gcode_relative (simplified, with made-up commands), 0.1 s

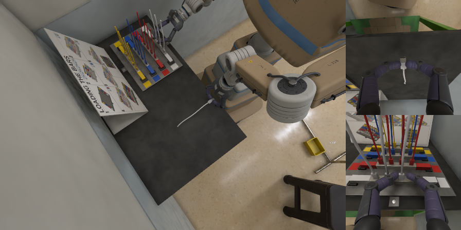R 441 -259 51, 90 14 -41, 17 -99 2, 17, tips 0 -19 145, 0 14 146. L 350 146 47, 23 4 -97, -19 98 0, 8, tips 0 12 130, 0 -12 131. Base. Camera 629 321 860, -11 -22 -97, -91 42 0

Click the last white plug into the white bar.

T1 G91 G1 X-12.7 Y0.5 Z9.4 A1.3 B0.1 C1.0 S41.2
T2 G91 G1 X1.4 Y-3.2 Z17.1 A-2.0 B0.3 C-2.2 S0.0
